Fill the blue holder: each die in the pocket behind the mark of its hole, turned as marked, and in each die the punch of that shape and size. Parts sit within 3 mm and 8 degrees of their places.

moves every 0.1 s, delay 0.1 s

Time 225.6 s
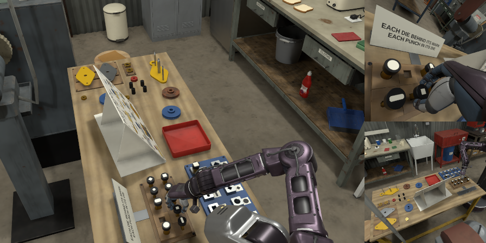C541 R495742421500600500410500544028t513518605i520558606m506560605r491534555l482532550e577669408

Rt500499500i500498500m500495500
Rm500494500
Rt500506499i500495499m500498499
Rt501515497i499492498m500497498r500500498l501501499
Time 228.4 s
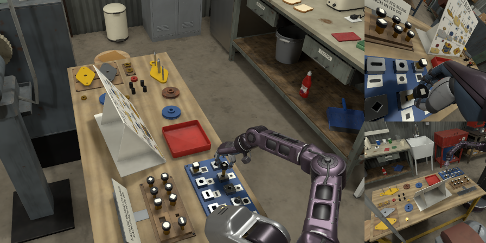C541 R538734463500600500411500545022t512521604i520555606m505555605r492535547l482535543e597675402

hold
R499499498500501501500
R499501497
R499503498499501501500
R500504498t504519495r500501500
R499504499
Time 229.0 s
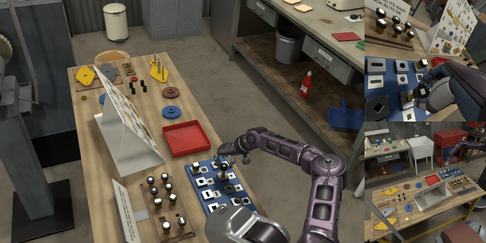C541 R538735463499600500411500546022t512521604i520555606m505555605r492535547l482535543e597676402

R500504499
R499504499
R499504499
R499505499
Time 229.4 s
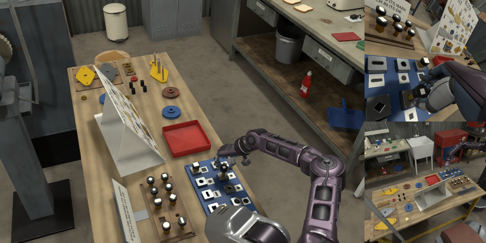C541 R538737463499600499411500546022t513520605i520555606m505554605r492536547l482535543e597677402

R499505498
R499505498
R499504498e500500501
R499504499t502519494i498486495m500495497e499500501
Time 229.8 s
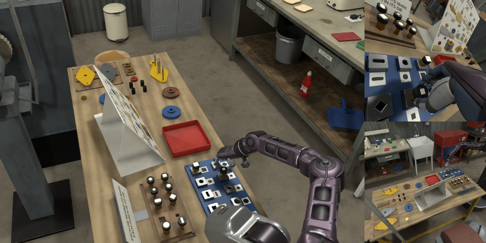C541 R538739463499600499411500546022t513520605i520555606m505554605r492536547l482535543e597678402

R499504499e499500500
hold
hold
hold
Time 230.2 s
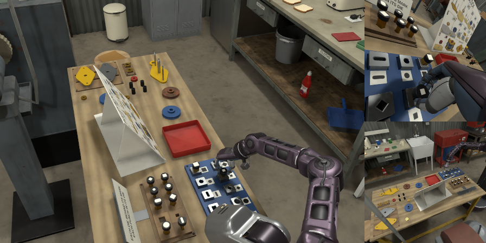C541 R538741463499600499411500546022t512520604i521555606m505554604r492536547l482535543e596678403

Rt502514496i498490497m500496499
Rt501505499i499497499m500499500
Rt500499500i500501500m500501500
Rt500497500i500503500m500503500
Rt500495500i500505500m500505500
Rt500493500i500510499m500509500r500500501l500499503
R500500499t500497500i500507499m500507500r500498505
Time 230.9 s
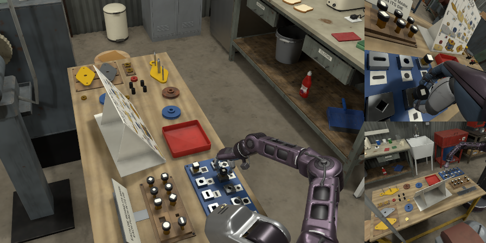C541 R538741463499600499411500546030t512516604i520559606m505558605r492536547l482535543e596678403

Rr500499504l500498505
Rm500501501r500497504l500499502
Rt500501500i499500500r500498503l500500501
R499497498r500499503l501500501
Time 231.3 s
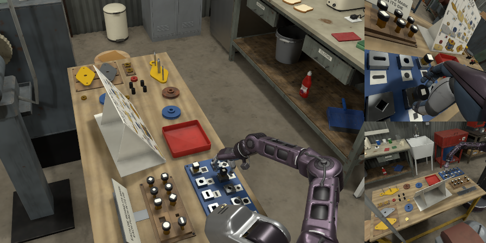C541 R538741463499600499411500546038t512514604i521565605m505564605r492534552l482533547e596678403

R497491498r500501503l501500503
R493483497501499500500r500500501l500500501
R483479493501497500500r500501501l500500501
R472479489500495500500l500500501
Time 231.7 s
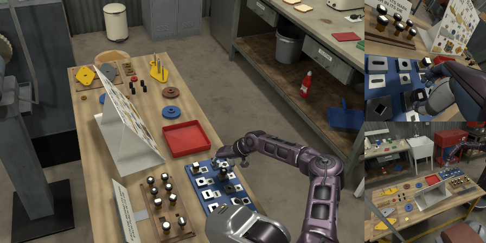C541 R536737462499600500411499545038t512514604i520565605m505564606r492533555l482533549e596677403

R459485485500493500500
R451491482500491500500e475491509
R447495481500490500500
R447496481500490500500
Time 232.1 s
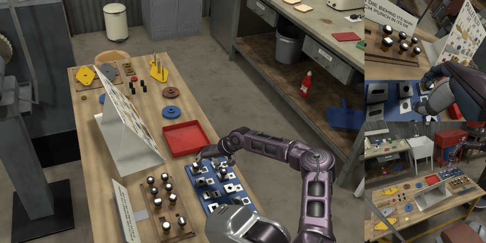C541 R520732456499600500407499536038t512514604i520565605m505564606r492534555l482533550e590673405

R446496480500489500500
R446497480501489500500
R446497480501489500500e461500506
R448498481501490500500e460499504
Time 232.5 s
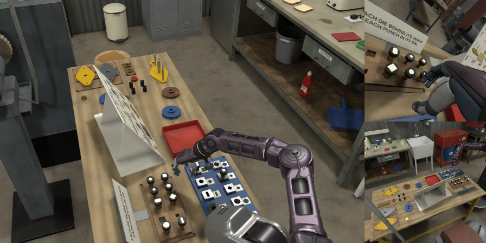C541 R499731449500600500402500522038t512514604i520565605m505564606r492534555l482533550e576673408

R450498482500490500500e461501501
R454500483500492500500
R463505486500494500500
R472511489500495500500
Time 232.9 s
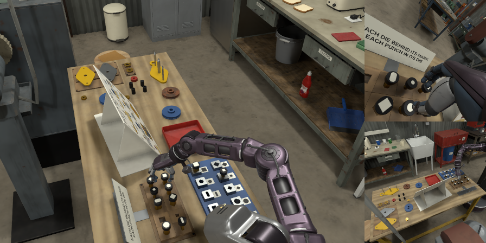C541 R480731442500600500400500509038t512514604i520565605m505564606r492534555l482533550e561673409

R484512493
R492511496
R498507498
hold
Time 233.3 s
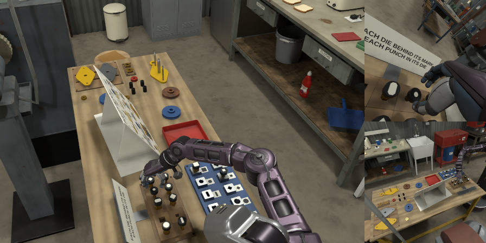C541 R474736440500600499400500506038t512514604i520565605m505564606r492534555l482533550e553677409

hold
R499499499
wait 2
R499506499501500500500
R499512500
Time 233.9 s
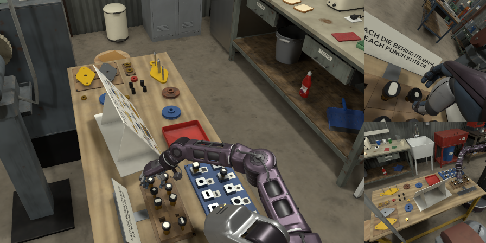C541 R474736440500600500400500506038t512514604i520565605m505564606r492534555l482533550e553677409

R499514500
R499511500
R499507499
hold
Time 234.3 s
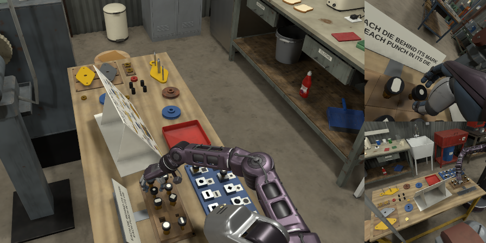C541 R474741441500600500400500506038t512514604i520565605m505564606r492534555l482533550e552681408

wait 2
Rt500505500i500496500m500494499
hold
Rt500505500i500496500m500495500
Rt500504500i500496500m500496500
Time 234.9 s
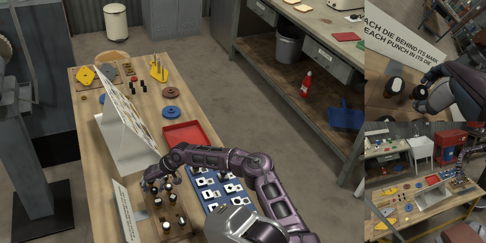C541 R474742440500600500400500506031t512517604i520562605m505560605r492534555l482533550e552681408

Rt500504500i500496500m500496500
Rt500504500m500495500
Rt500499500i500496500m501500500
Rt501504499i500499500m500499499
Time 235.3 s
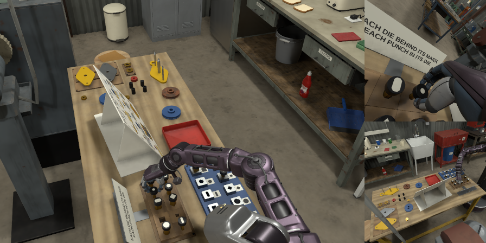C541 R474742440500600500400500506025t512520605i520558605m505556605r492534555l482533550e552681408

Rt501512497i500497499m500496498r500500498l500500499
Rt502519494i499494498m499493497l500500498
Rt501518495i499492498m500492497r500500497l501500498
Ri499491498m500491497l501500498
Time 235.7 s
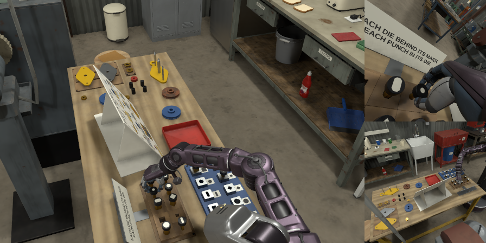C541 R474742441500600500400500506023t513521604i520558605m505556605r492534554l482533549e552681408

Rr500500498l501501498
Rr500500498l500500498
R500495499r499500498l500500498
R500486499
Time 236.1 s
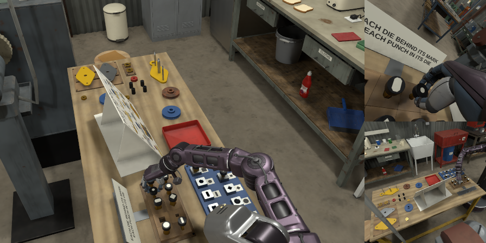C541 R474742440500600500400500506022t513522604i520558605m505555605r492534552l483534546e552681408

R502475498500499500500r500500498l500500498
R505466495500497500500e508477501
R511465492500496500500
R519470489500495500500r500501498l500501499
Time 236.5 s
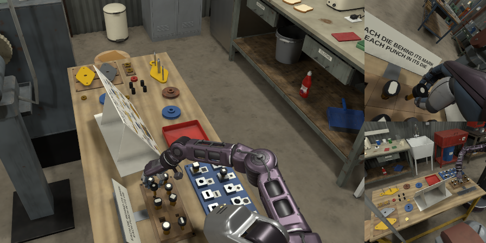C541 R475734440500600500400500504022t513522604i520558605m505555605r492534549l482533544e554676409

R528480484500494500500
R538489480500493499500
R544495476500492499500
R548498474500491500500e551495493
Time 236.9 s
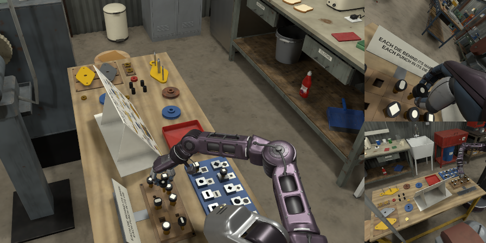C541 R485725435500600501400500497022t513522604i520558605m505555605r492535548l482534543e567669409

R549500473499490500500
R550502473499490500500t502516495r499501499l500501499
R550502473499490499500
R550503473499490499500
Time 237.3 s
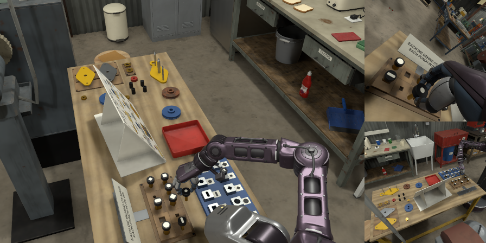C541 R505725425499600501401500484022t513522604i520558605m505555605r492535547l482535543e587669405

R548504474499491499500e545506479
R545506476500492499500e540505478
R537510480500494499500e531506481
R527516485499495500500e523509485
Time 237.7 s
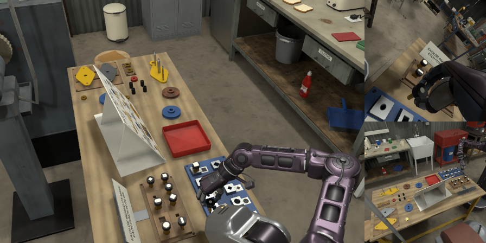C541 R524726416500600501404500473022t513522604i520558605m505555605r491536547l482535542e605671398

R516519491499496500500
R507517495
R502511498
hold
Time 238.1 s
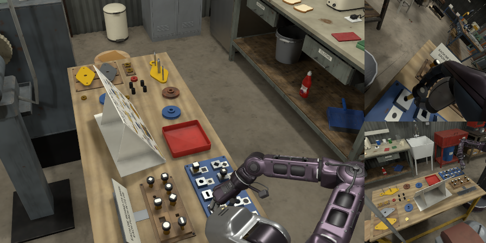C541 R532733412499600501405500468022t513522604i520558605m505555605r491536547l482535542e611674394

R500501499500500499500
hold
hold
hold
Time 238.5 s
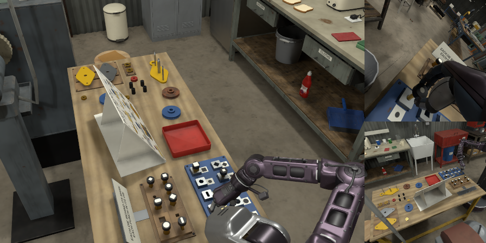C541 R532734411500600500405500467022t513522604i520558605m505555605r491536547l482535542e611675394

R499499501498500502500
R499500502496500503500
R500503502
R499505500498500501500
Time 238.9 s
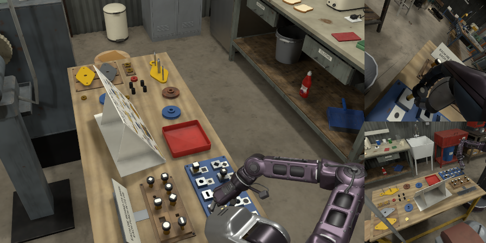C541 R532735412498600497405497467022t513522604i520558605m505555605r491536547l482535542e611676394

R499505499
R499505499
R500505499
R500505499
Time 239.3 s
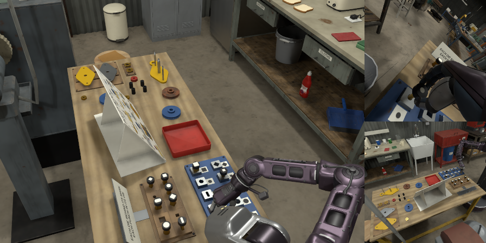C541 R532737412497600496406496467022t513522604i520558605m505555605r491536547l482535542e610677394

R499505499
R499505499
R499505499
R500505499
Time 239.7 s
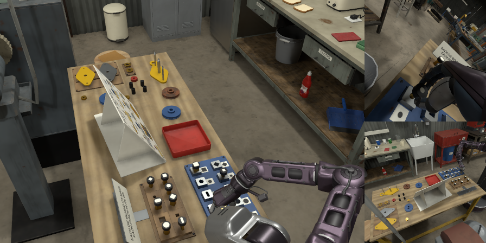C541 R532739412497600496406496467022t513522604i520558605m505555605r491536547l482535542e610678394

R500505499
R499504500
R499502499
hold
